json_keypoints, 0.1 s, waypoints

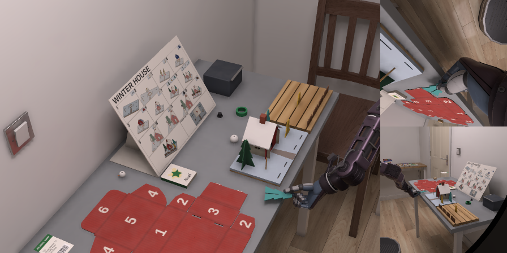R 459 105 24, 71 70 -8, -11 1 -99, 0, tips 12 31 105, 14 43 105, 5 37 59, -8 34 53, -18 33 48. Base. Camera -347 976 1242, 65 -43 -63, -59 -81 -5
{"arm": {"points": [373.9, 20.5, 32.8, 460.2, 104.5, 33.6, 457.9, 104.7, 13.8], "thumb": [12.2, 31.1, 104.7], "index": [13.9, 43.2, 105.4], "middle": [5.2, 36.5, 59.4], "ring": [-8.2, 33.8, 53.3], "little": [-18.2, 33.2, 48.1]}, "base": [0.0, 0.0, 0.000]}

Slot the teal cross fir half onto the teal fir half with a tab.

{"arm": {"points": [384.4, 25.7, 64.3, 470.7, 109.7, 65.3, 468.5, 109.8, 45.4], "thumb": [12.5, 34.9, 103.7], "index": [13.5, 43.4, 104.5], "middle": [5.2, 36.5, 59.3], "ring": [-8.3, 33.8, 54.0], "little": [-18.1, 33.2, 48.6]}, "base": [-0.6, 0.4, -0.001]}
